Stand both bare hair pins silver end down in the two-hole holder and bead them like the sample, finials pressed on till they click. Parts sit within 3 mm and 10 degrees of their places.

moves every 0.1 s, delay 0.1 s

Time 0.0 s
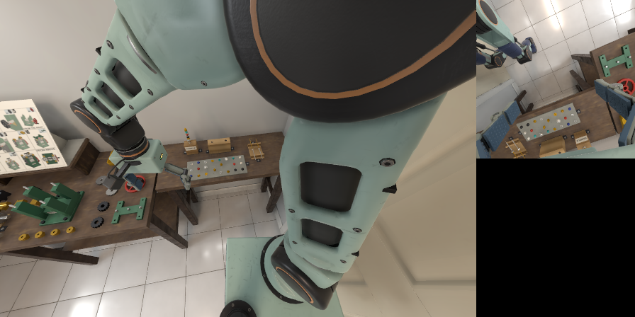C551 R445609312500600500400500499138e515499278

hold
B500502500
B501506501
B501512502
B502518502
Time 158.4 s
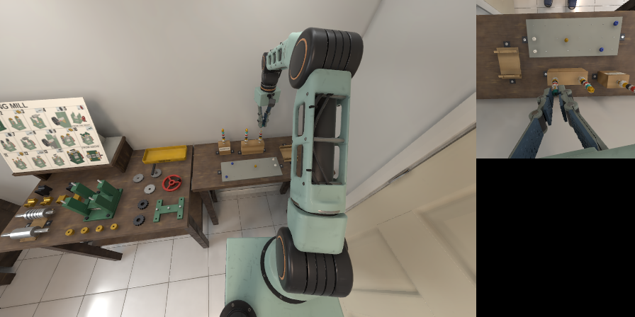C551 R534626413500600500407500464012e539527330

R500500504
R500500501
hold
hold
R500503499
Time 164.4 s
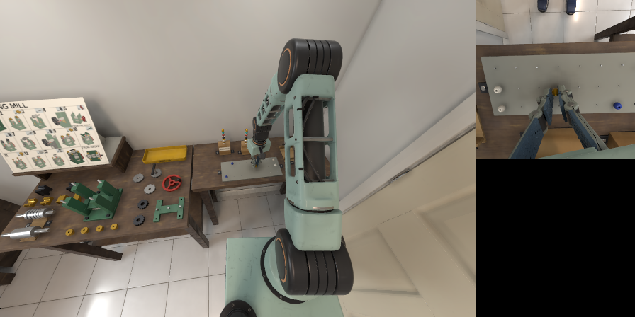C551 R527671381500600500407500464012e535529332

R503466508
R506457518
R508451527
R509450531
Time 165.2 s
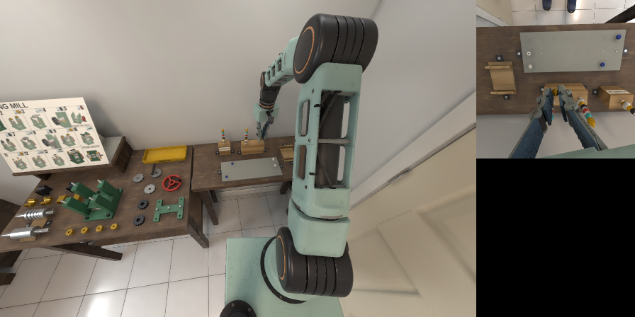C551 R534632402500600500407500464012e539521325

R502476530
R499488525
R498495518
R498498510
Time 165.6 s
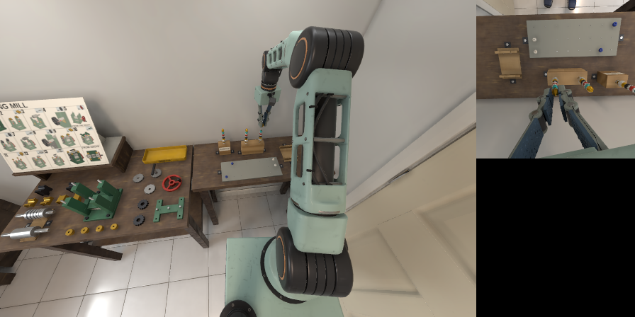C551 R534625412500600500407500464012e539526330

R499499506
hold
hold
hold
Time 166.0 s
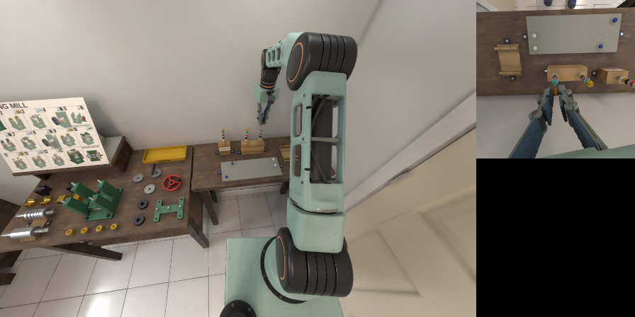C551 R534625414500600500407500464012e538527331

hold
R501504499
R501508498
R501512497
R501515497
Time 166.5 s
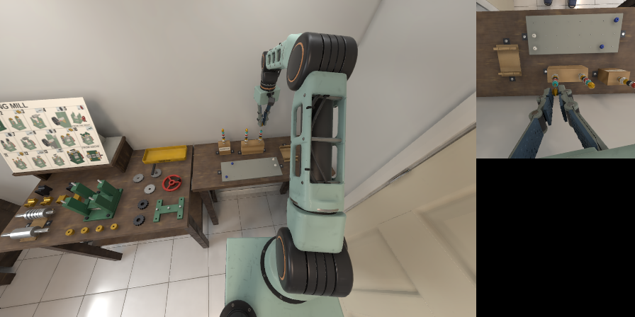C551 R534628413500600500407500464012e538527331

R501514498
R501510499
R500507500
R500507500
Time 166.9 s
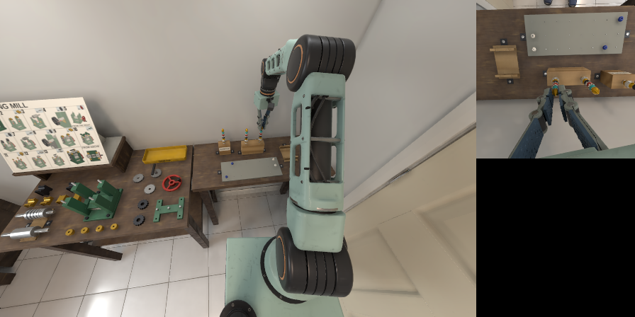C551 R534633413500600500407500464012e539529332

R500505500
R500503500
hold
hold
R500501500
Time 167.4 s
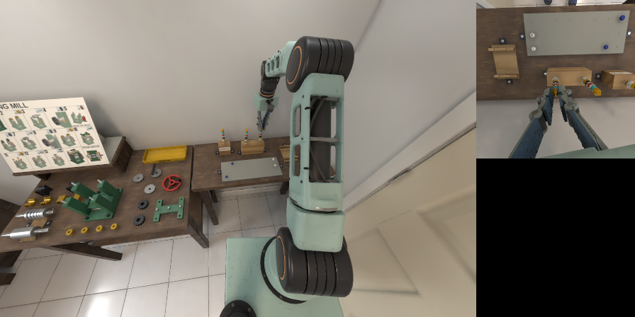C551 R534634413500600500407500464012e539529332

R500500500500500500511
hold
hold
R500500500
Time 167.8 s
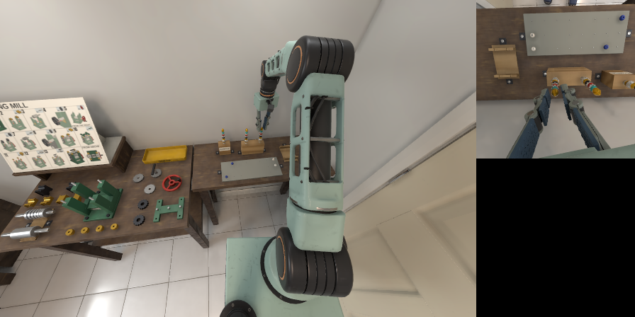C551 R534634413500600500407500464024e539529332

R500499499
R501499496
R503498491
R507496482
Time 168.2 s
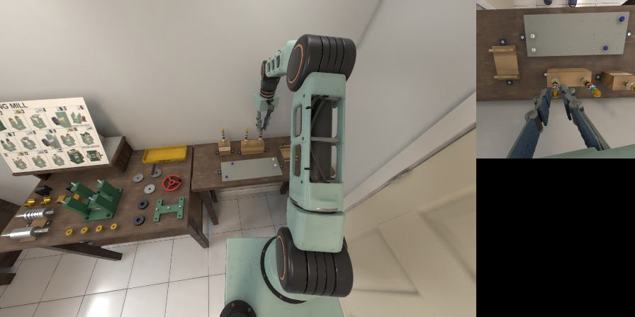C551 R535633411500600500407500464024e539527331

R511493474
R512489469
R511486470
R510486474
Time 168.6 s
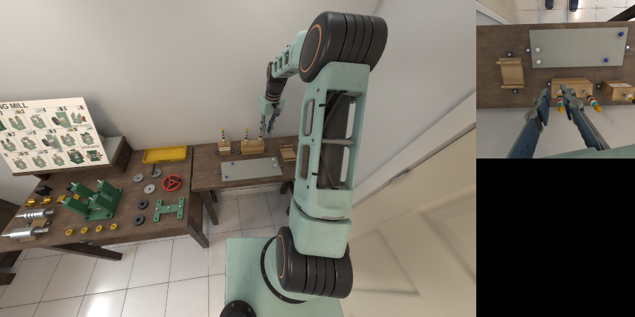C551 R539629399500600501407500464024e541517321

R508487478
R506490484
R504493489
R502496494
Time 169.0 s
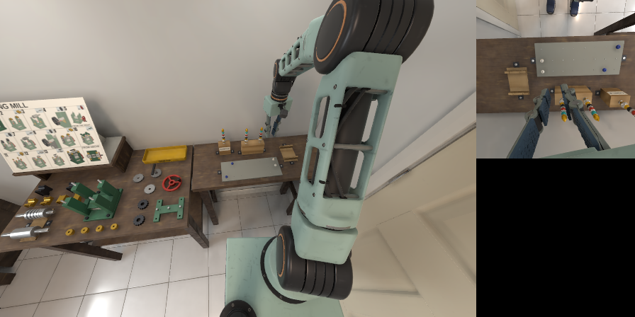C551 R542624391500600501407500465024e542512314

R501498498
hold
R501500500
hold
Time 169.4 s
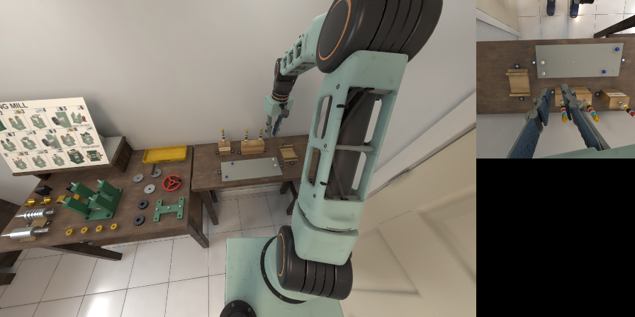C551 R542624391500600500407500464024e542512314

hold
hold
hold
hold
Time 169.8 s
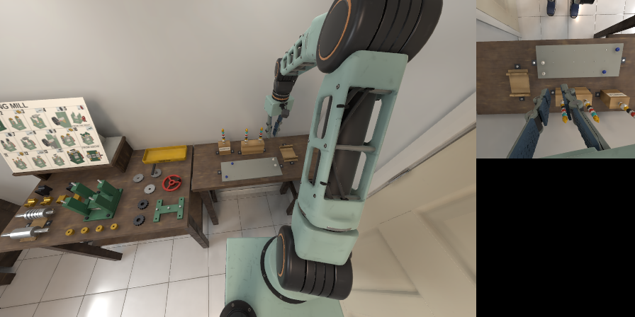C551 R543624391500600500407500465024e542512314

hold
hold
hold
hold
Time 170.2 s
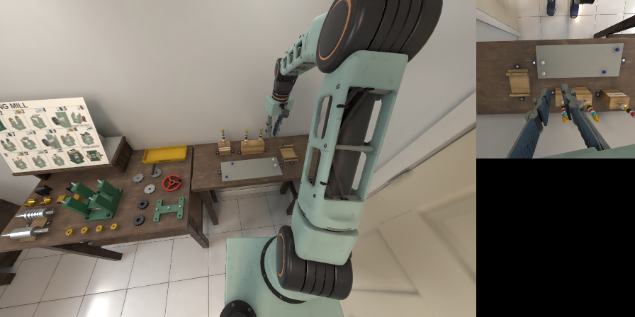C551 R543624391500600500407500465024e542512314

done
